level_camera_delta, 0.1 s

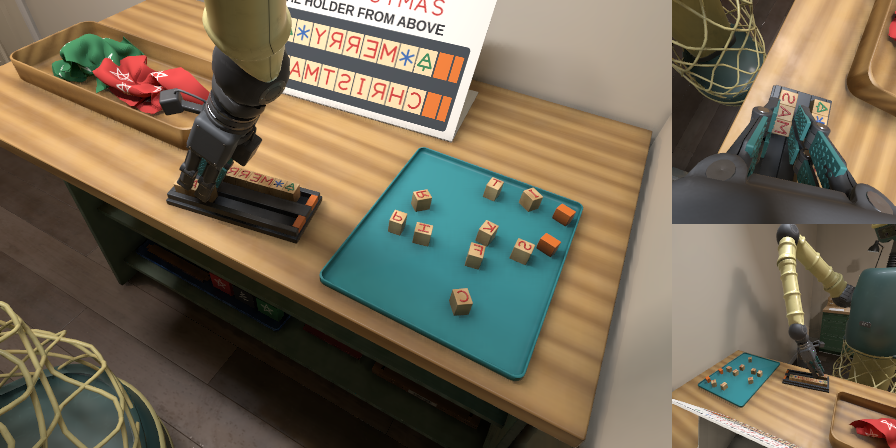R -194 469 534, -44 88 18, 37 0 93, 23. Base. Camera 523, 1 73 69, 100 -1 0

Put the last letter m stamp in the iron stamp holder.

R499500501500500500512 B500500500
